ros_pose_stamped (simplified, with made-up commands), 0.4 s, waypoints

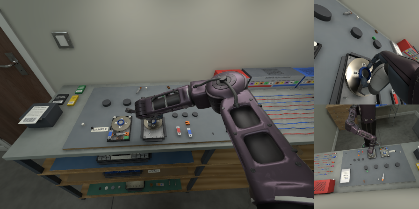R 550 -6 871, -1 1 -100, 89 -45 -2, 17, tips 14 18 90, 14 60 91, 6 37 58, -9 34 52, -18 34 47. Base. Camera 133 -6 1370, 73 -3 -68, -5 -100 0
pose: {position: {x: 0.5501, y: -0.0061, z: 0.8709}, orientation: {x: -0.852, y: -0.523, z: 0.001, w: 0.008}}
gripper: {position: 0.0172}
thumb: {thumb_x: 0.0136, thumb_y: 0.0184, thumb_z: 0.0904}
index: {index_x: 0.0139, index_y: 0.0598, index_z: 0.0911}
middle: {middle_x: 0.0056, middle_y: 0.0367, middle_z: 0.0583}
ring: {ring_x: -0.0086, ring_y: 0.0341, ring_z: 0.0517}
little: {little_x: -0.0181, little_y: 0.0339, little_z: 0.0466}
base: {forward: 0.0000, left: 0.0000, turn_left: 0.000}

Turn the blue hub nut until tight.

pose: {position: {x: 0.5497, y: -0.0044, z: 0.8696}, orientation: {x: -0.965, y: -0.264, z: 0.002, w: 0.003}}
gripper: {position: 0.0022}
thumb: {thumb_x: 0.0150, thumb_y: 0.0280, thumb_z: 0.0874}
index: {index_x: 0.0154, index_y: 0.0493, index_z: 0.0876}
middle: {middle_x: 0.0056, middle_y: 0.0367, middle_z: 0.0569}
ring: {ring_x: -0.0087, ring_y: 0.0346, ring_z: 0.0511}
little: {little_x: -0.0181, little_y: 0.0339, little_z: 0.0455}
base: {forward: 0.0001, left: 0.0002, turn_left: 0.000}
